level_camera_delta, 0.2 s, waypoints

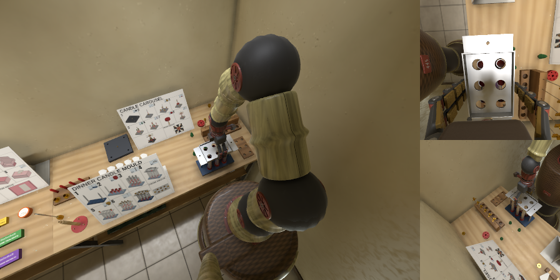R 37 837 432, 0 100 1, -43 -1 90, 109. Base. Camera 1853, 0 87 50, 100 0 0

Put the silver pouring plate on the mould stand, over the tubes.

R499499502500500500486 B500500500
